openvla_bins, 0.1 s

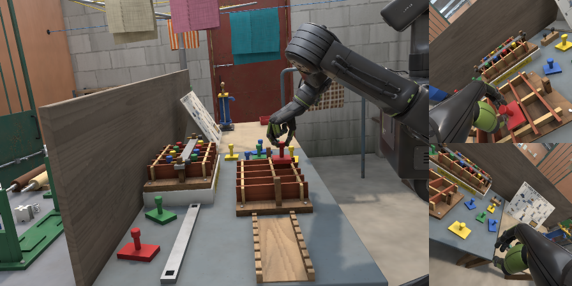R 407 -165 1449, 9 97 24, -96 3 27, 15, tips 15 32 124, 24 62 126, 6 62 126, -10 40 66, -22 39 60. L 217 -1 1127, 4 95 30, 100 -2 -8, 14, tips 15 -30 124, 24 -60 125, 7 -59 125, -10 -43 56, -22 -42 51. Base. Camera 436, -9 -97 -24

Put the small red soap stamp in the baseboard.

128 128 128 128 128 128 40 128 128 128 128 128 128 128 128 128 128 128 128 128 128 128 128 132 130 130 129 130 1 128 128 128 128 128 128 128 128 128 128 128 128 128 128 128 128 128 128
